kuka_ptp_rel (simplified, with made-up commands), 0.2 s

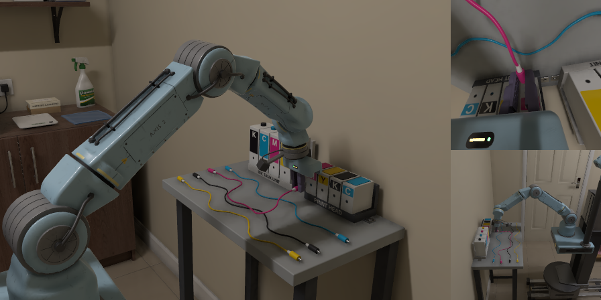R joints -4 49 7 75 -24 56 -1, 702 84 59, 15 -1 -99, 1 100 -1, 11. Torso joints 485. Camera -62 -721 525, 53 79 -32, 83 -55 0

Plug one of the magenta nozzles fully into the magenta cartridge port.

PTP_REL {A1 -0.21, A2 1.45, A3 -0.10, A4 -2.77, A5 -0.34, A6 1.55, A7 -0.69}
GRIP(0.0)
